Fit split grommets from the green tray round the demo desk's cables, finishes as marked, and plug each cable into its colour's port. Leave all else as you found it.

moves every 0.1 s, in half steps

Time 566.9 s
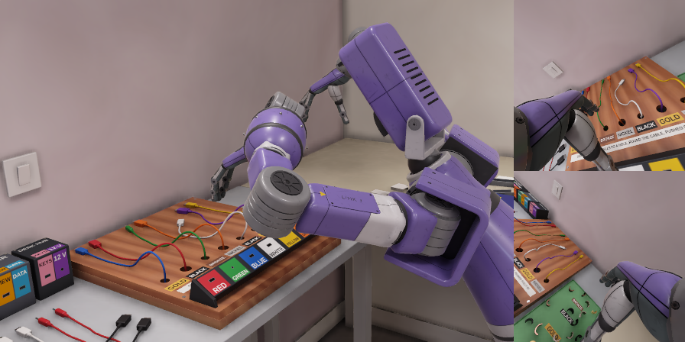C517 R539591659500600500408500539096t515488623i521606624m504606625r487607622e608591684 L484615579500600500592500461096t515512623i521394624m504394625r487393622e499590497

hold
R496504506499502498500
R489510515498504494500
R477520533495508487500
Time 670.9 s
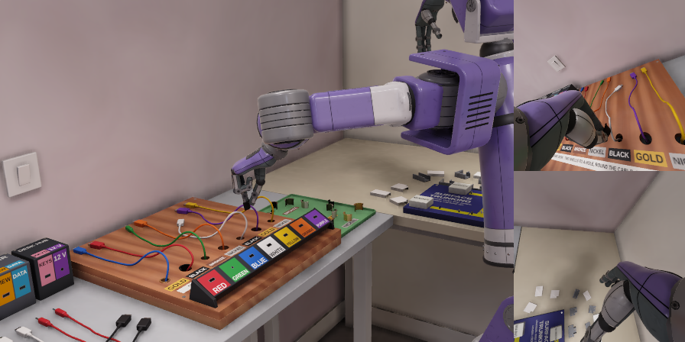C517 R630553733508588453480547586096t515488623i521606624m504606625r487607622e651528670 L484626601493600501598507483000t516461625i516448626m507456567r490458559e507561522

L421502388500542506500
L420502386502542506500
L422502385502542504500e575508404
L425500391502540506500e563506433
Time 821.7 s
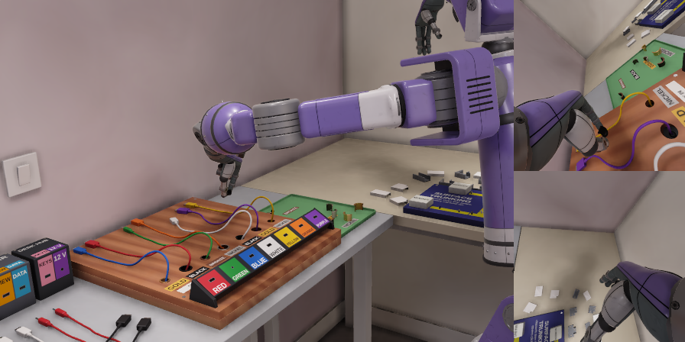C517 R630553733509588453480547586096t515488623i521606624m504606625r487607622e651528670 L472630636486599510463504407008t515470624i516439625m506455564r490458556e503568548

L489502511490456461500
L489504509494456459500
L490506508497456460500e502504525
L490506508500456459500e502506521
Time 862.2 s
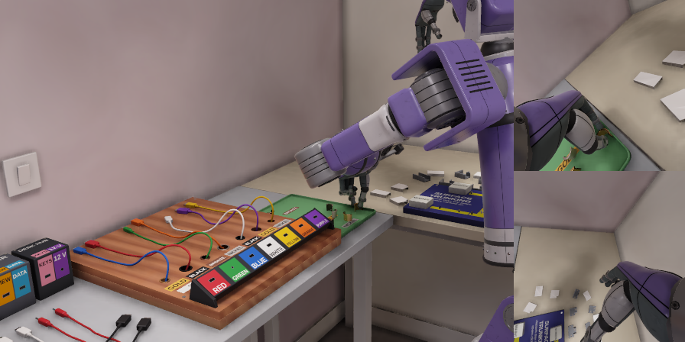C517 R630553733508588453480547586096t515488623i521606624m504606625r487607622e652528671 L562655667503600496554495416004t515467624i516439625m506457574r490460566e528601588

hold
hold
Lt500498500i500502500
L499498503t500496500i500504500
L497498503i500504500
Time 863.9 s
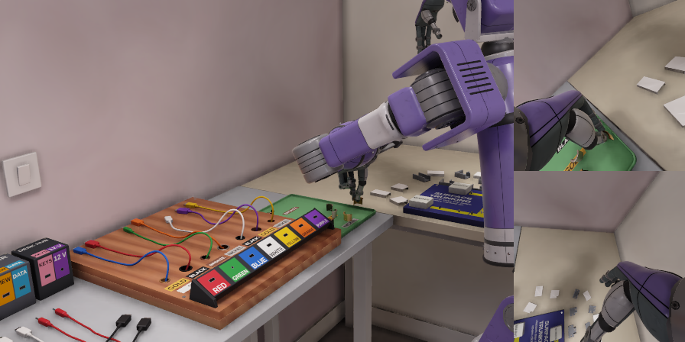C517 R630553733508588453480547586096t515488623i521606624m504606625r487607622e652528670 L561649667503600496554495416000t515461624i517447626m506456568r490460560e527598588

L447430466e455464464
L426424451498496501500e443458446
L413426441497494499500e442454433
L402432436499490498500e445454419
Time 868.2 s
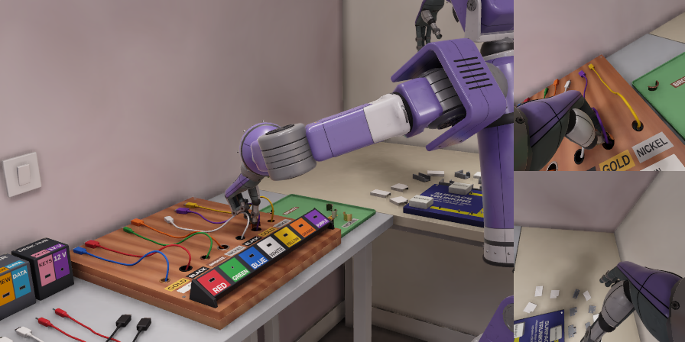C517 R630553733508588453480547586096t515488623i521606624m504606625r487607622e652528670 L487646621520598496581481444000t515461624i517447626m506456566r490459559e507579535

hold
L500502500498500501500
L501504502495500504500
L501504502
L500504500
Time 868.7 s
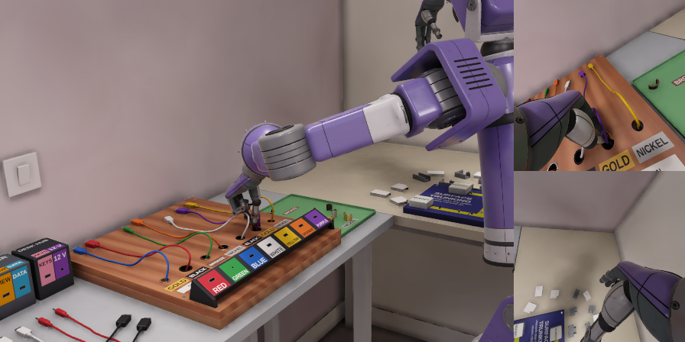C517 R630553733508588453480547586096t515488623i521606624m504606625r487607622e652528670 L487646621518598494581481444000t515461624i517447626m506456566r490459559e506579536

hold
L497502499
hold
L498502501
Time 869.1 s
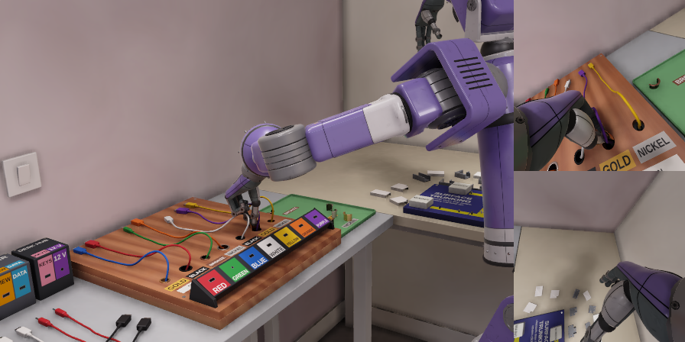C517 R630553733508588453480547586096t515488623i521606624m504606625r487607622e652528670 L487647621518598494581481444000t515461624i517447626m506456566r490459559e507580536

L500502500498500501500
L500502500497500503500
L501502502498500505500
L501504502498500505500
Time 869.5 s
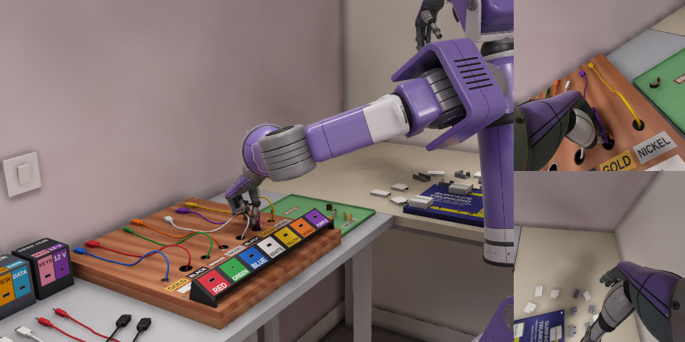C517 R630553733508588453480547586096t515488623i521606624m504606625r487607622e652528670 L487647621516598492581482444000t515461624i517448626m506456566r490459559e507580537

L503504503500500511500
L505504502504500516500
L506504498510500520500
L503504497515500522500
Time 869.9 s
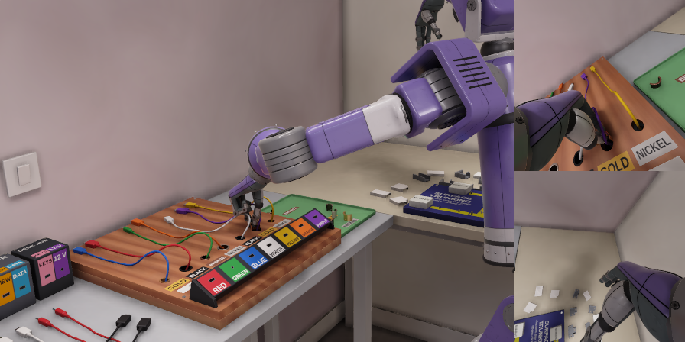C517 R630553733508588453480547586096t515488623i521606624m504606625r487607622e652528670 L487648621506600495583493444000t515461624i517447626m506456566r490459559e507581535

L503504497517500521500
L503504497519500520500e503496477
L503504497522500521500
L503504497523500519500
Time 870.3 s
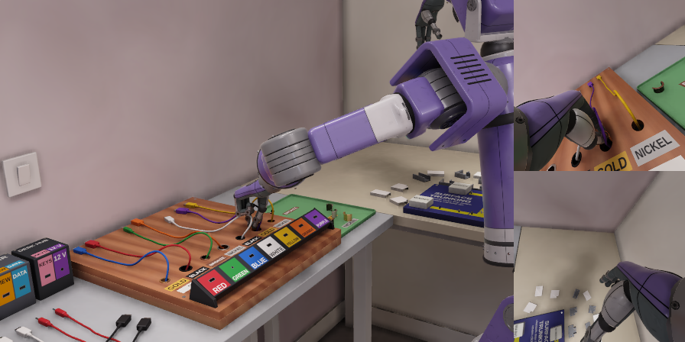C517 R630553733508588453480547586096t515488623i521606624m504606625r487607622e652528671 L487648621490599510582514445000t515461624i517447626m506456566r490459559e508581530

L504504498515500511500
L500502500
hold
hold
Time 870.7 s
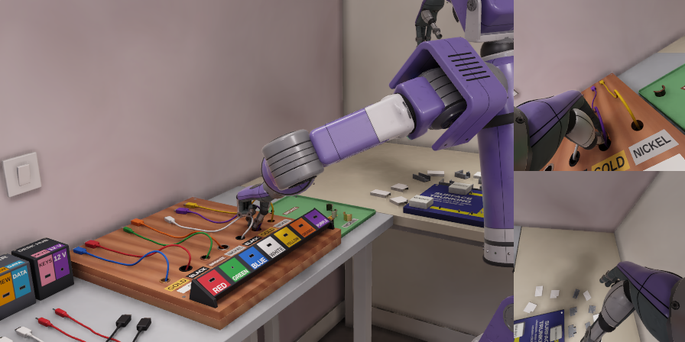C517 R630553733508588453480547586096t515488623i521606624m504606625r487607622e652528670 L488648621485598516581521446000t514461624i517447626m506456566r490459559e509581529

hold
Lt501497499i500503499m500500502r500500502
Lt501502500i499497500m500500505r500501505
Lt500505500i498493499m500500506r500501506
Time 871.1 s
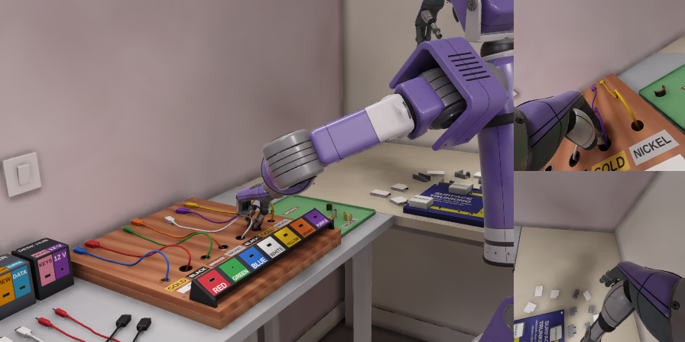C517 R630553733508588453480547586096t515488623i521606624m504606625r487607622e652528670 L488648621485598516581521446000t515463624i517445626m506457570r490459562e509581529

Lt500506500i498492499m500500506r500501505
Li499494500m500500502
Lt501504500m500500502r500500501
hold
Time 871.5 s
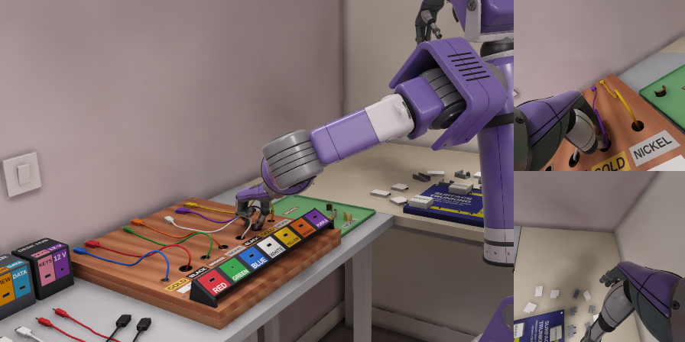C517 R630553733508588453480547586096t515488623i521606624m504606625r487607622e652528671 L487648621485598516581521446005t515467624i515439625m506456574r490460566e509581529

hold
hold
Lt500502501
L501498497t500501501
L501496497
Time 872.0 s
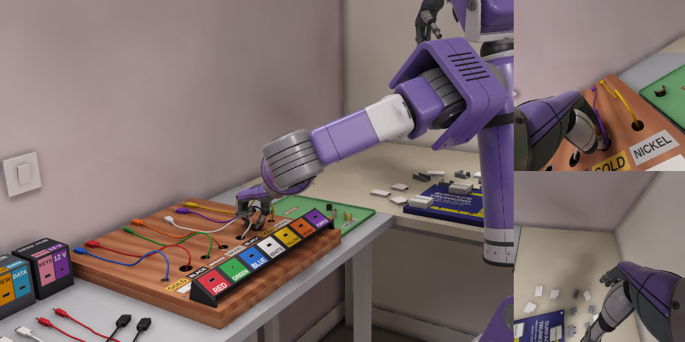C517 R630553733508588453480547586096t515488623i521606624m504606625r487607622e652528671 L487648621485598516581521446006t515468624i515439625m506456575r490460566e509581528

L499494498
L500490500
L500484500
L500478500
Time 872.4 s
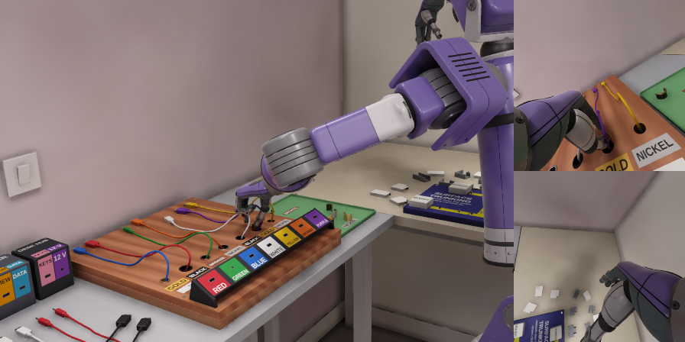C517 R630553733508588453480547586096t515488623i521606624m504606625r487607622e652528670 L487646621485598516581522446006t515468625i515439625m506456575r490460566e508580528

L496480506t500499500
L491484510
L492490512
L493496509
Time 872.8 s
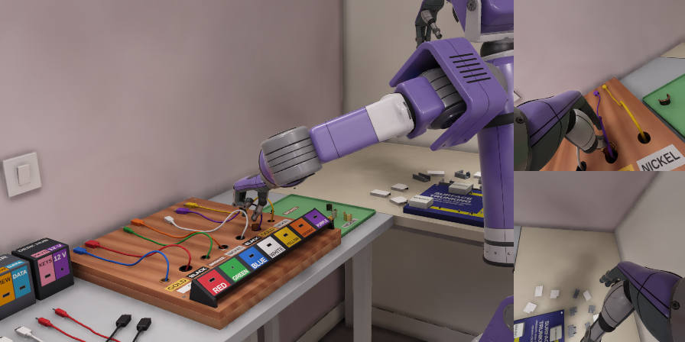C517 R630553733508588453480547586096t515488623i521606624m504606625r487607622e652528671 L486643623485598516581521446005t515467625i515439625m506456575r490460566e508579529

hold
hold
L500500500
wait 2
L500500500499504503500
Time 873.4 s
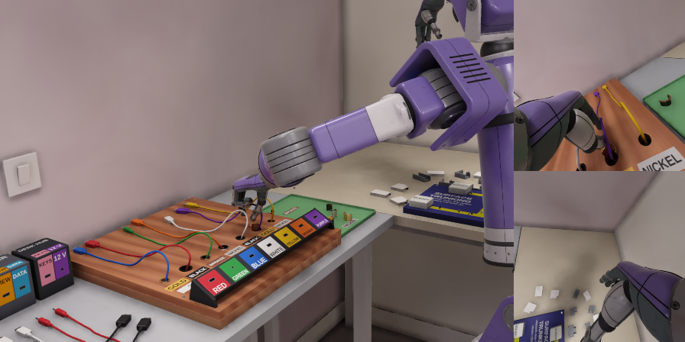C517 R630553733508588453480547586096t515488623i521606624m504606625r487607622e652528670 L486642623485598516581522446005t515467625i515439625m506456575r490460566e508579529

L499500498499508503500
L498502494499516503500
L499502492499526503500
L498502490499532503500
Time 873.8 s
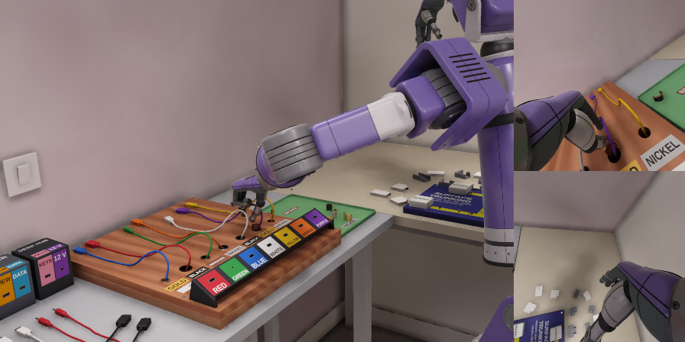C517 R630553733508588453480547586096t515488623i521606624m504606625r487607622e652528671 L485643622485597518572523434005t515467625i515439625m506456575r490460566e508578526

L497502488499534503500
L497502488500536504500
L496504491500534504500
L498508494499520503500
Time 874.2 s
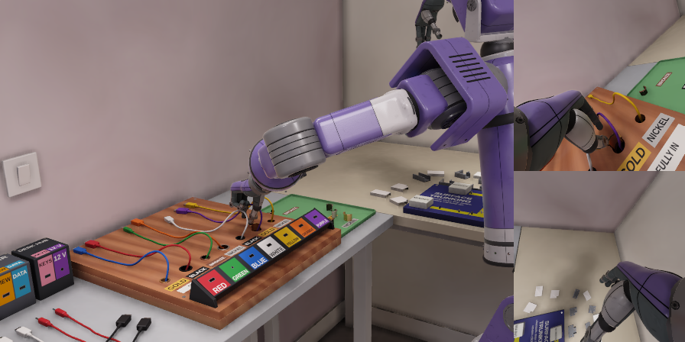C517 R630553733508588453480547586096t515488623i521606624m504606625r487607622e652528671 L485644620487597520552524418005t515467625i515439625m506456575r490460566e509573521

L499510498500508500500
L502514499
L500512500
L501512502
